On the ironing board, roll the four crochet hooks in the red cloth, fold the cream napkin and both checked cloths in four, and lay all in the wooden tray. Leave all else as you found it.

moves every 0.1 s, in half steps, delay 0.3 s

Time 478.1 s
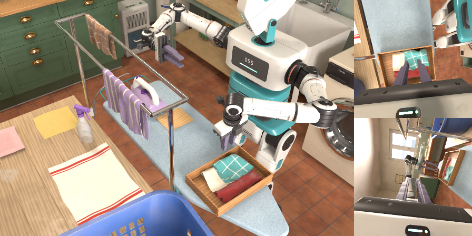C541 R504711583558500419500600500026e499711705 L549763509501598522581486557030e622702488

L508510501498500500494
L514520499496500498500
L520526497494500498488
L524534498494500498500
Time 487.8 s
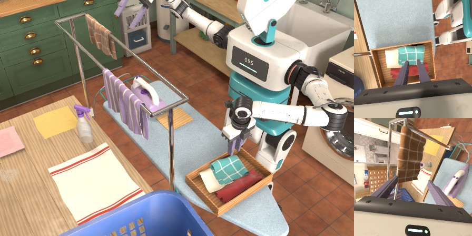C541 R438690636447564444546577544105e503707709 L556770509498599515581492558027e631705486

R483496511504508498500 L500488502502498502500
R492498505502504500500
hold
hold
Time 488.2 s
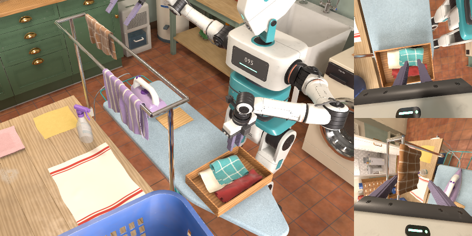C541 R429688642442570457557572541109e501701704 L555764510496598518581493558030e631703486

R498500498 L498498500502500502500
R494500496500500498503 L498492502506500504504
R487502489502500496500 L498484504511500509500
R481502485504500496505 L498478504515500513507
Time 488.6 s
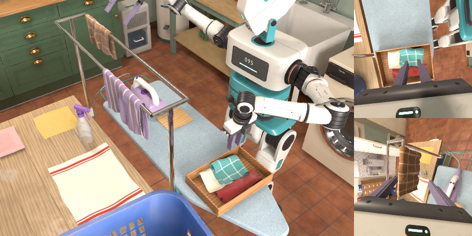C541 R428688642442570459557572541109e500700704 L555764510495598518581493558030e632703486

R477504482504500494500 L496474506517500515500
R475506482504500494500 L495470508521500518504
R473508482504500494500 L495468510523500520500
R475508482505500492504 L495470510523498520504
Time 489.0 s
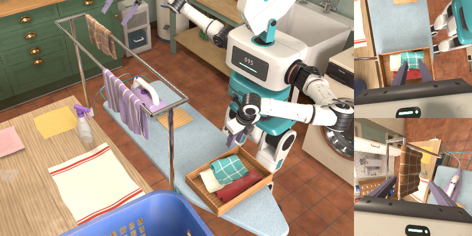C541 R425688640444572460559569542114e499697701 L554760511488595527581494558037e636704486

R477510484505500492500 L495470510521498520500
R477510484504500494500 L493470508521500520503
R479512486504500494500 L495470510523500518500
R481512487506500494500 L495472510523500518505
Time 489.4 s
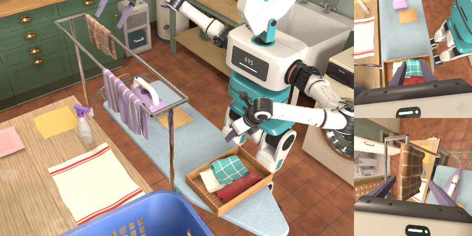C541 R420690636448577462562564544118e497691695 L553754513476588540582496557045e644708486

R483514487506500494500 L495474510523500520500
R485514487505502492503 L495472510523500520505
R485518489505502492500 L495472510523500518500
R485522491507500492500 L495474512523500518506
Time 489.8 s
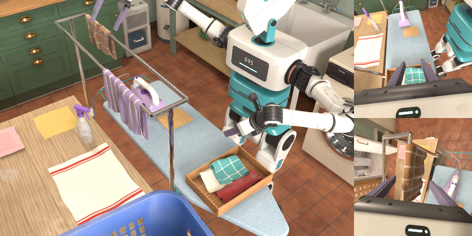C541 R415693633452581466566559547118e495687689 L552746515462574556582499557053e650711486

R485526491507500492500 L495474512523500518500
R485528491507500492500 L495476512523500518505
R487532491507500492500 L495476514523500518500
R489536491507500492500e486508473 L495476514523500518505
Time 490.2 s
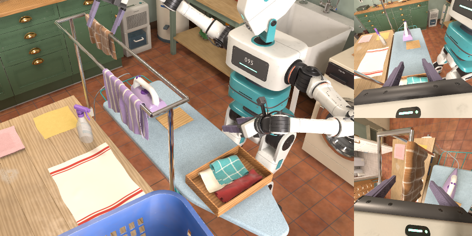C541 R411698630458585470570552549121e493684682 L551740517453557567582501557064e655715487

R488540493505500492500 L495476514523502518500
R488540493505500490500 L495478512523502518505
R492536495507500492500 L495480510521500516500
R496532496506500494500 L497482508517500513500
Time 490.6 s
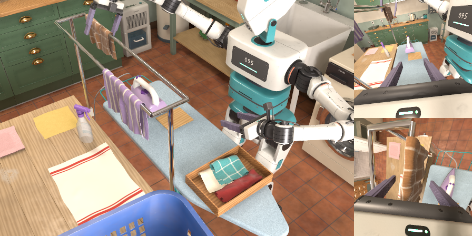C541 R409705628463589474573545552121e491684675 L550735520446538575582502557074e658718488

R496524498502500496500 L499488508511500509500
R496516498500500498500 L498494506508500507500
hold
hold
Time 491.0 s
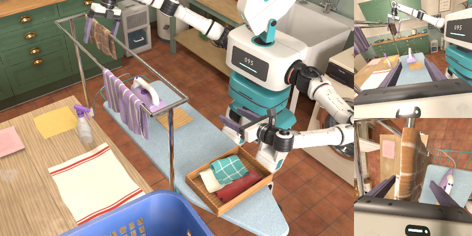C541 R407713627468592478575539554121e489686670 L549731522443521580582503557079e659721489

hold
R498498500502500498479
R494498498502500498460
R492496495
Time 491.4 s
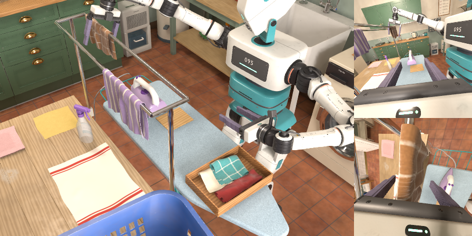C541 R407714627469592478575538554121e488686670 L549730523443517580582503557079e660722489

R492496495500502500460
R492496493500500500460
R492496493500500500460
R492496493500500500460
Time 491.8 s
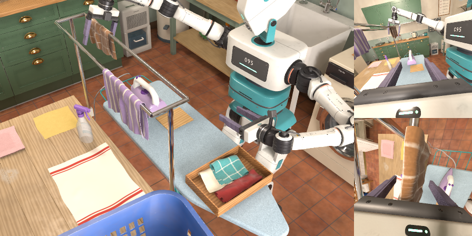C541 R405714626470593479576537554104e488685666 L549730523443517580582503557079e660722489

R492496495500500500460
R494498498500500500460
R496498498500500500465
hold
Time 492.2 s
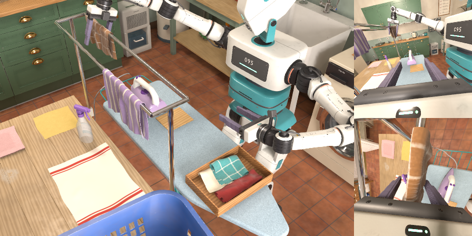C541 R404713625470593479576537554081e488684661 L549730523443517580582503557079e659722489

hold
hold
hold
hold
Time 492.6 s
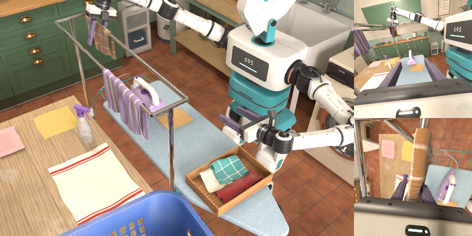C541 R403713625470593478576537554041e488684657 L549730523443517580582503557079e659722489

hold
hold
hold
hold
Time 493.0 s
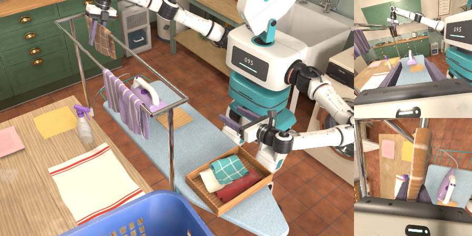C541 R403713625470593478576537554027e488684657 L549730523443517580582503557079e659722489

R500500500500500500497
hold
hold
R500500500500500500497
hold
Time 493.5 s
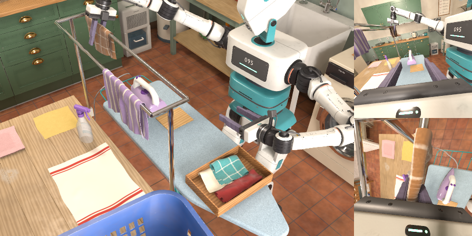C541 R403713625470593478576537554027e488684657 L549730523443517580582503557079e659722489

R500500500500500500497
hold
R500500502500500500497
R500500502
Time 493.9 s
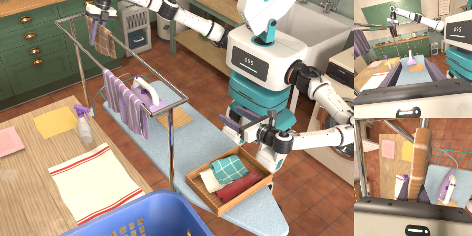C541 R403712625470593478576537554019e488684657 L549730523443517580582503557079e659722489

R502500502500502502497
hold
hold
hold
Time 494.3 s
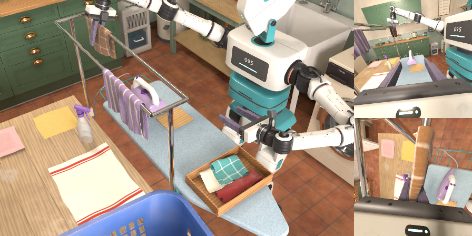C541 R403713624471593479576536554016e488684655 L549730522443517580582503557079e659722489

hold
hold
R498498506
hold
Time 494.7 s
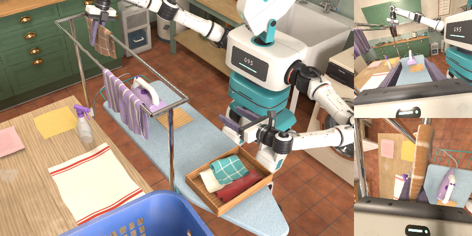C541 R403713624471593479576536554016e488684655 L548730522443517580582503557079e659722489

hold
R496494506
R496490506
R496480504498500506500
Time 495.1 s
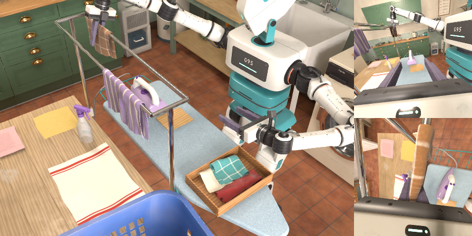C541 R403713624472594479576535554016e488684654 L548730522443517580582503557079e660722489

R498470504495500508500
R500462504495502508500
R502462504496502506500
R508464503496500506500
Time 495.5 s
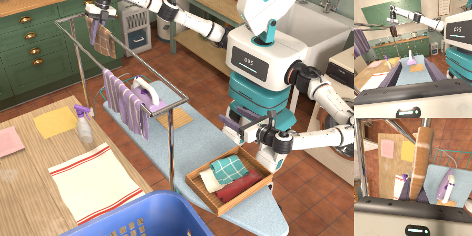C541 R403711625471593479576536554016e488683652 L549730523443517580582503557079e659722489

R510464501
R514464503498500502500
R514464501498500504500
R514464503498500504500
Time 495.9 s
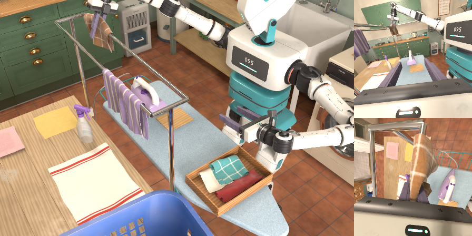C541 R404704627466591476574542553016e490681658 L549730523443518580582504557079e659722489

R514464505498500504500
R514464505496500504500
R514464505496500504500
R514464505498500504500
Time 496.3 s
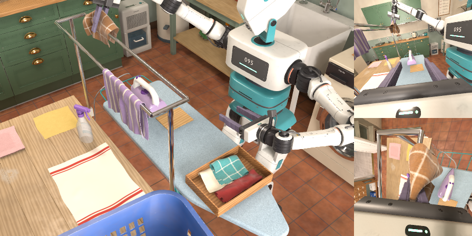C541 R407697628464590475573544552016e492678661 L549730523443518580582503557079e659722489

R514466505498500504500
R514464507496500504500
R512468507496500504500
R506484504498502502497
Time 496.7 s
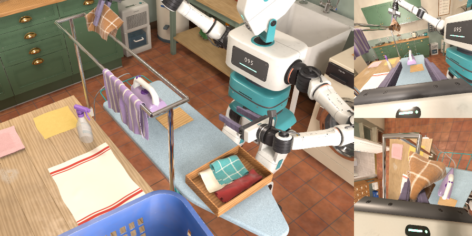C541 R410690630462589473572546552016e494675663 L549730523443517580582503557079e659722489

R502496504500502502500e497508514 L500500500
hold
hold
hold
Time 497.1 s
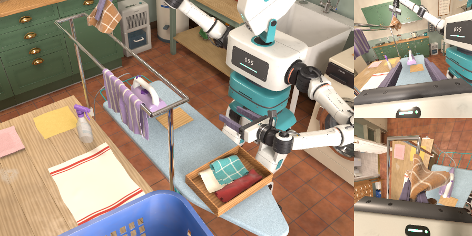C541 R412685631460587472571549550015e495673665 L549730523443517580582503557079e660722489

hold
hold
hold
hold
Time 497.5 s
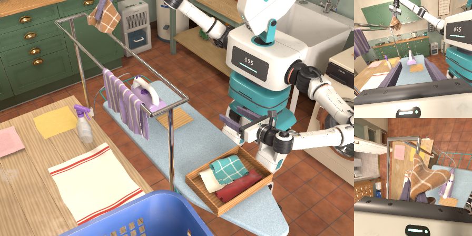C541 R412685631459587472571550550014e495674666 L549730523443517580582503557079e660722489

hold
hold
hold
hold
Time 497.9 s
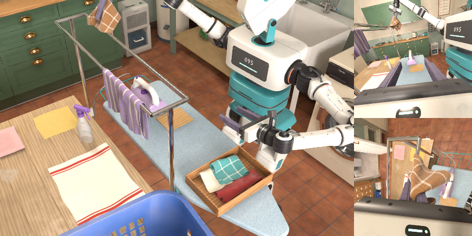C541 R412685631459587472571549550014e495674666 L549730523443517580582503557079e660722489

hold
hold
hold
hold
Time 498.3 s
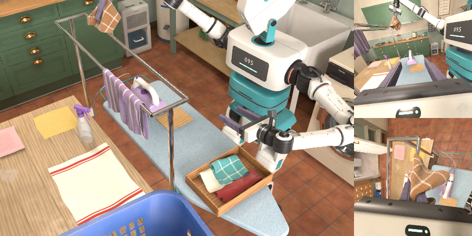C541 R412685631459587472571549550014e495674666 L549730523443517580582503557079e660722489

hold
hold
hold
hold
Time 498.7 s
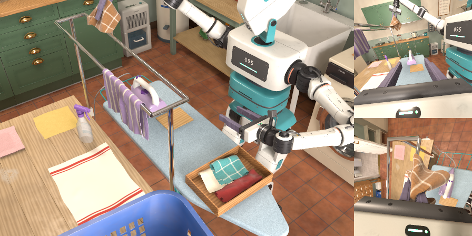C541 R412685631459587472571549550014e495674666 L549730523443517580582503557079e660722489

hold
R500500500500498500497
hold
hold
hold
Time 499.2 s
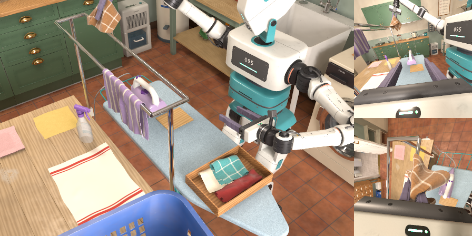C541 R412685631459587472571549550014e495674666 L549730523443517580582503557079e660722489

hold
hold
hold
hold
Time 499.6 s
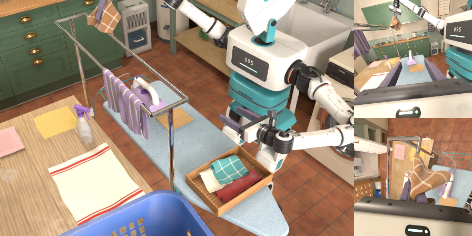C541 R412685631460587471571550551013e495674666 L549730523443517580582503557079e660722489

hold
hold
hold
hold
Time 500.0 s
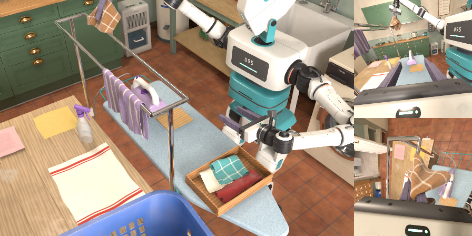C541 R412685631460587471571550551013e495674666 L549730523443517580582503557079e660722489

hold
hold
hold
R502494500498500502500
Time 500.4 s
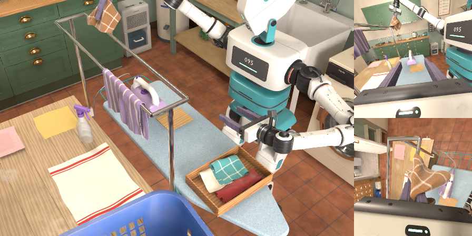C541 R412685631460587471571550551013e495674666 L549730523443517580582503557079e660722489

R504488500496500504500
R506478502493498510500
R506470502489494513500
R508464503485494517500
R510462503485494519500
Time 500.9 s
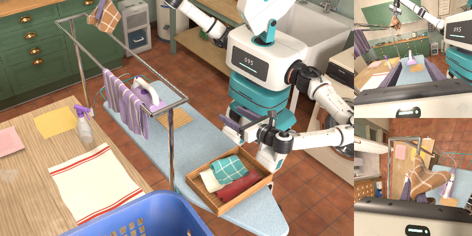C541 R412684631458586470570551550013e495674668 L549730523443517580582503557079e660722489

R512466501485494519500
R514474499485492519500
R518484497485488517500
R520492495485484513500
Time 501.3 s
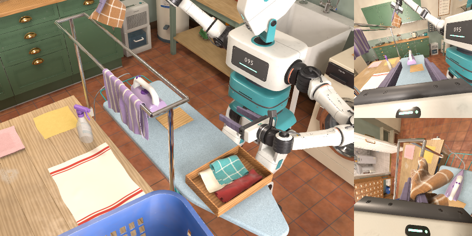C541 R414676632449577460561564547013e497677680 L549730523443517580582503557079e660722489

R525496492485482511497
R529496488485482511497
R533498482485480509500
R538500479485480509500
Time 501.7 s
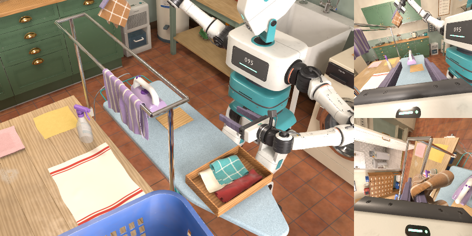C541 R418672631444564448548577543011e498685692 L549730523443517580582503557079e660722489

R540500475487480511497
R544500473487480511500
R546504469485480509500
R548506467485480509500
